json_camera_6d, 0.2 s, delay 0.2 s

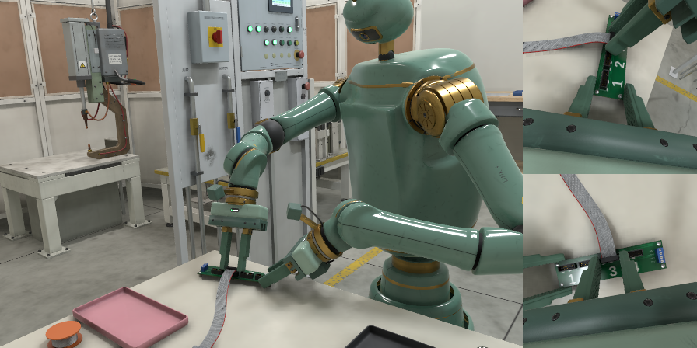R -57 182 919, -11 98 -18, -93 -4 36, 27. L 18 199 896, -72 54 44, 37 -23 90, 39. Camera 415, -4 -97 -23
{"right": {"position": [-0.057, 0.182, 0.919], "rotation": [-0.344, -0.211, -0.915, -0.932, -0.041, 0.360], "gripper": 0.027}, "left": {"position": [0.018, 0.199, 0.896], "rotation": [-0.585, -0.810, 0.030, 0.369, -0.233, 0.900], "gripper": 0.039}}

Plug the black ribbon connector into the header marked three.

{"right": {"position": [-0.057, 0.181, 0.919], "rotation": [-0.345, -0.211, -0.915, -0.932, -0.041, 0.361], "gripper": 0.033}, "left": {"position": [0.018, 0.199, 0.896], "rotation": [-0.593, -0.805, 0.033, 0.369, -0.235, 0.899], "gripper": 0.050}}
